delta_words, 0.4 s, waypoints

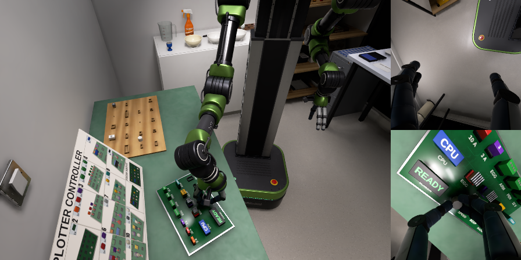R 12 706 388, -12 99 1, -98 -12 16, 9, tips 0 -14 144, 12 12 145, -12 13 146. L 569 762 833, -5 93 -36, 13 37 92, 126, tips 0 75 145, 12 -74 147, -12 -74 147. Base. Camera 1594, -3 69 72, 100 4 0

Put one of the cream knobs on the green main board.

R right 1 down 14 away 2 tipaway 1 close 9t500530483i500474486m500472485 L right 0 B500500500
